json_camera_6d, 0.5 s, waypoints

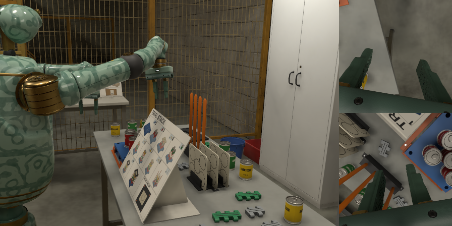R -35 -73 1385, 9 100 4, -95 7 31, 32. L -410 -6 1648, -1 97 24, -99 -4 11, 66. Base. Camera 563, 1 -97 -23
{"right": {"position": [-0.035, -0.073, 1.385], "rotation": [-0.304, 0.060, -0.951, -0.949, 0.071, 0.308], "gripper": 0.032}, "left": {"position": [-0.410, -0.006, 1.648], "rotation": [-0.114, 0.240, -0.964, -0.993, -0.036, 0.109], "gripper": 0.066}, "base": [0.000, 0.000, 0.000]}

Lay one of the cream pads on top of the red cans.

{"right": {"position": [0.007, -0.077, 1.346], "rotation": [-0.739, 0.050, -0.672, -0.673, -0.014, 0.739], "gripper": 0.032}, "left": {"position": [-0.410, -0.006, 1.648], "rotation": [-0.114, 0.241, -0.964, -0.993, -0.036, 0.109], "gripper": 0.066}, "base": [0.000, 0.000, 0.000]}
